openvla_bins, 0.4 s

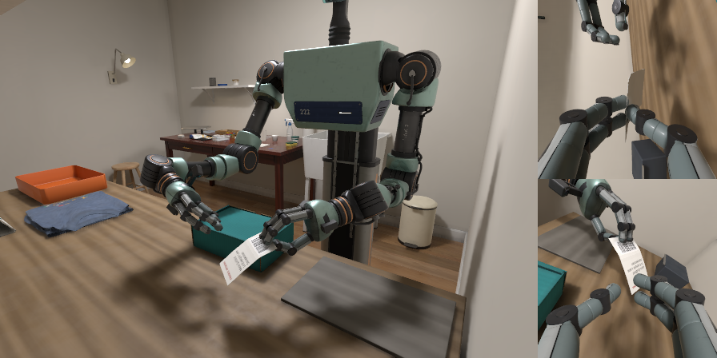R -124 100 633, 71 51 -48, -42 -24 -87, 14, tips 0 -16 145, 12 15 147, -12 15 147. L 2 122 575, -91 32 -25, 22 91 35, 0, tips 0 6 145, 12 -7 146, -12 -6 146. Base. Camera 1230, -2 -96 -29

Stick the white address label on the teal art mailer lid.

129 128 128 128 128 128 29 128 128 128 128 128 128 128 128 128 129 128 128 128 128 128 0 128 128 128 128 128 128 128 128 128 121 105 135
